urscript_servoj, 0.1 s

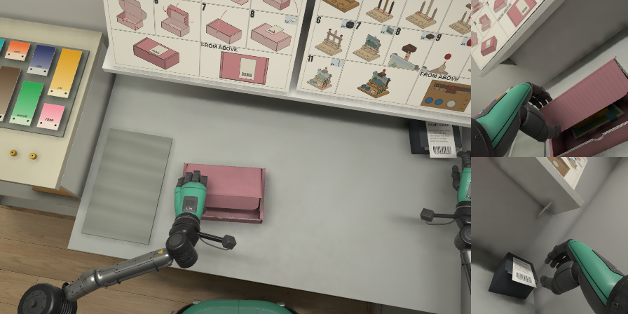R joints 15 79 -18 86 -25 -14 107, 617 -577 951, 69 -18 -70, 67 -18 72, 26, tips 15 27 124, 21 67 125, 4 67 125, -12 68 121, -28 70 109. L joints 64 51 -63 129 21 -80 68, 517 112 945, 31 -1 -95, -95 4 -31, 49, tips 15 -15 124, 21 -79 126, 4 -79 125, -12 -80 121, -28 -82 110. Torso joints 227. Base. Camera 286 15 2018, 30 1 -95, 3 -100 0
servoj([0.2627, 1.3767, -0.3063, 1.5031, -0.4378, -0.2520, 1.8689]) # right
rq_move(187) # right
set_thumb([0.015, 0.027, 0.124]) # right
set_index([0.021, 0.067, 0.125]) # right
set_middle([0.004, 0.067, 0.125]) # right
set_ring([-0.012, 0.068, 0.121]) # right
set_little([-0.028, 0.070, 0.109]) # right
servoj([1.1143, 0.8849, -1.1071, 2.2529, 0.3726, -1.4045, 1.1798]) # left
rq_move(126) # left
set_thumb([0.015, -0.015, 0.124]) # left
set_index([0.021, -0.079, 0.126]) # left
set_middle([0.004, -0.079, 0.125]) # left
set_ring([-0.012, -0.080, 0.121]) # left
set_little([-0.028, -0.082, 0.110]) # left
set_torso([0.227])
set_base([0.000, 0.000, 0.0000])

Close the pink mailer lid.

servoj([0.2101, 1.3035, -0.2220, 1.4929, -0.5502, -0.2471, 1.8944]) # right
rq_move(186) # right
set_thumb([0.015, 0.026, 0.124]) # right
servoj([1.0804, 0.9031, -1.1275, 2.2723, 0.2918, -1.3765, 1.2103]) # left
rq_move(134) # left
set_thumb([0.015, -0.018, 0.124]) # left
set_index([0.021, -0.078, 0.126]) # left
set_middle([0.004, -0.080, 0.125]) # left
set_base([0.000, 0.000, -0.0001])
